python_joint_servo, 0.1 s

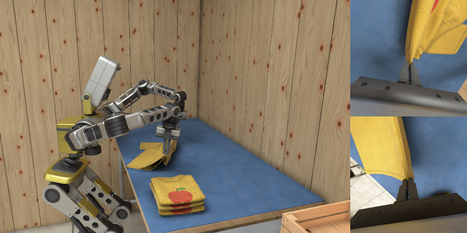R joints 117 34 -104 86 -62 97 -36, 454 -160 106, -13 1 -99, 99 -6 -13, 4. L joints 129 29 -128 81 -60 95 -56, 477 236 107, -12 21 -97, -99 5 13, 4. Torso joints 224. Base. Camera 587 -1436 611, -7 97 -25, 100 7 1
right.servo_j([2.036, 0.586, -1.810, 1.502, -1.088, 1.700, -0.624])
right.gripper.move(0.004)
left.servo_j([2.257, 0.514, -2.226, 1.416, -1.045, 1.660, -0.976])
left.gripper.move(0.004)
torso.move(0.224)
base.move(0.000, 0.000, 0.000)

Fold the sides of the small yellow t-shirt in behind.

right.servo_j([1.987, 0.542, -1.817, 1.400, -1.106, 1.705, -0.703])
right.gripper.move(0.005)
left.servo_j([2.196, 0.477, -2.229, 1.333, -1.045, 1.659, -0.999])
left.gripper.move(0.005)
